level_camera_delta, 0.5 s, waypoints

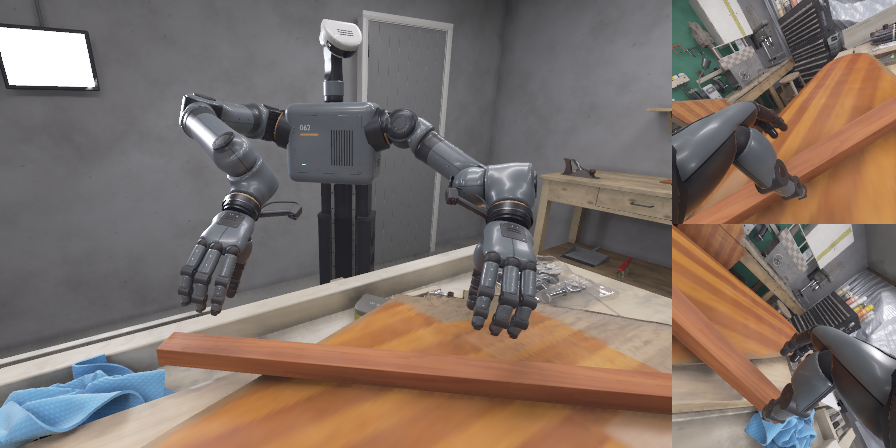R -182 267 478, -22 93 -28, -3 -29 -96, 77, tips 17 0 124, 28 93 125, 6 94 125, -17 93 121. L 202 264 426, -27 94 -21, 19 26 95, 80, tips 17 2 124, 28 -95 125, 6 -94 125, -17 -91 122. Camera 405, 0 30 95, 100 1 0

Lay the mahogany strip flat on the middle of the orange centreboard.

R489487569489485481501t500500500i500501500m500501500r500501500 L505488566488482487502t500501500i500498499m500498500r500495499
